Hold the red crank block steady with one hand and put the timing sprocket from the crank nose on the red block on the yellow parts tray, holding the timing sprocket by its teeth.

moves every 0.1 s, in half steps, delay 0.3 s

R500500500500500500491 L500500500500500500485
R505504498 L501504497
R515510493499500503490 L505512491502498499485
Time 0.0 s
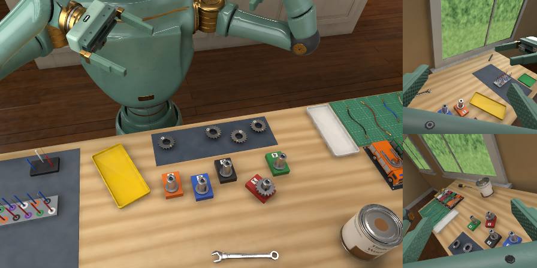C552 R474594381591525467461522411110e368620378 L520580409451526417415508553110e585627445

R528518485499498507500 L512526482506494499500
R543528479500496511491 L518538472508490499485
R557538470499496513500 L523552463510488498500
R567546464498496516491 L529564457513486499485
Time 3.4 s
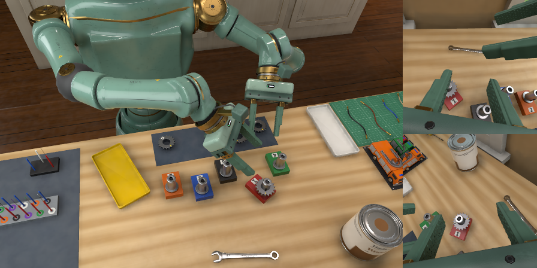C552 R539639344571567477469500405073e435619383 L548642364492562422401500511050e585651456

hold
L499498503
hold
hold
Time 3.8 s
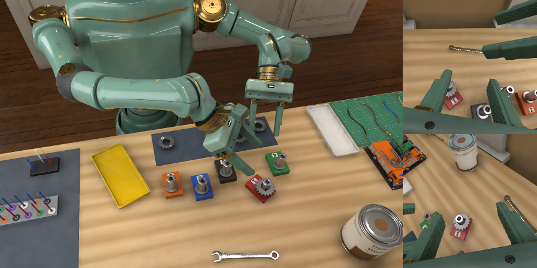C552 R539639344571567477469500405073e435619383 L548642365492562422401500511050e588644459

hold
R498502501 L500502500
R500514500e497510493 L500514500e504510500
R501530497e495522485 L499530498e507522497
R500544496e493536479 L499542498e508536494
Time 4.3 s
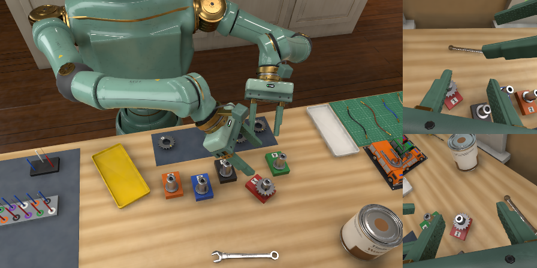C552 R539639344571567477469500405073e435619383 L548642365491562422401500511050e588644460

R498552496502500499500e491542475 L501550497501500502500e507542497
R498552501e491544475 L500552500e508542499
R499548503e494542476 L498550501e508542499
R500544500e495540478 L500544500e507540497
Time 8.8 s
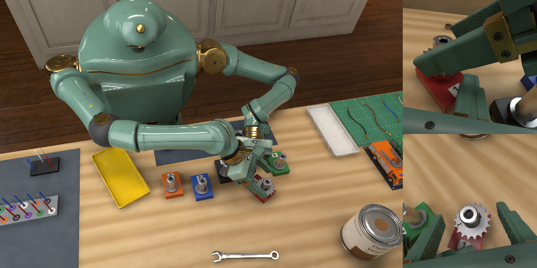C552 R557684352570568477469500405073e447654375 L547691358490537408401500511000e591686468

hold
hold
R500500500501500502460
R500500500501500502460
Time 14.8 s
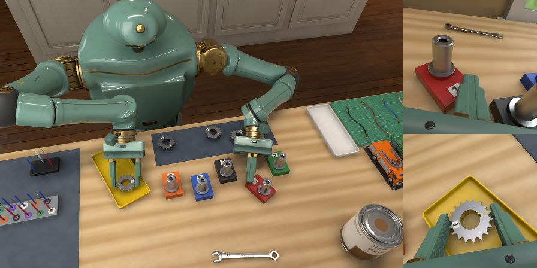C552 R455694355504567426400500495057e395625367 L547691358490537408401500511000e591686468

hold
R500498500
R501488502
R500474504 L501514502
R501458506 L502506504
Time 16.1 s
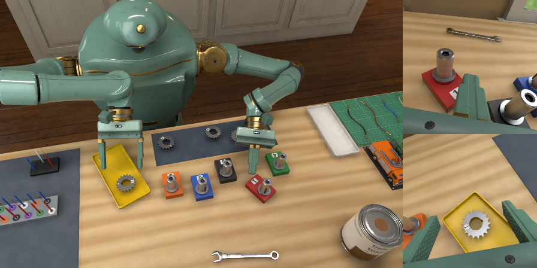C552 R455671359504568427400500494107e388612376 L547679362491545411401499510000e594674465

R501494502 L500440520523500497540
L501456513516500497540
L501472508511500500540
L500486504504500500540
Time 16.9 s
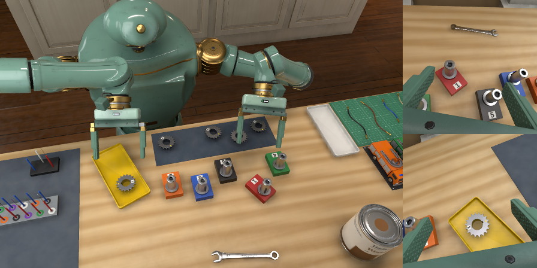C552 R455665360504568427400500495110e387610377 L548658369492567426401499510110e594665449

hold
hold
R499498503 L501500502
hold
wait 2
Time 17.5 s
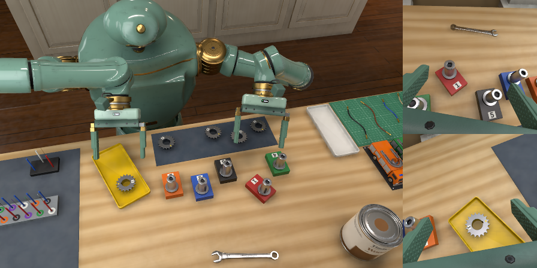C552 R455665360504568427400500495110e386610377 L548658368492567426401499510110e594665449

hold
hold
hold
hold
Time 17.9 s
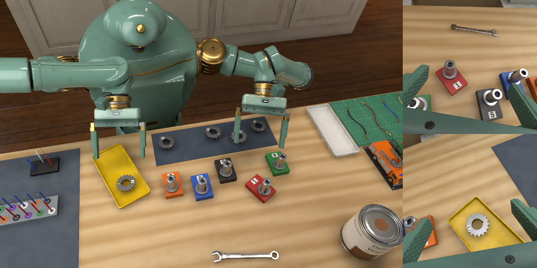C552 R455665360504568427400500494110e386610377 L548658369492567426401499510110e594665449

hold
hold
hold
hold
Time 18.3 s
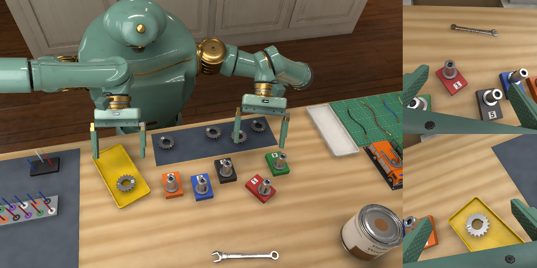C552 R455665360504568427400500495110e386610377 L548658369492567426401499510110e594665449

done
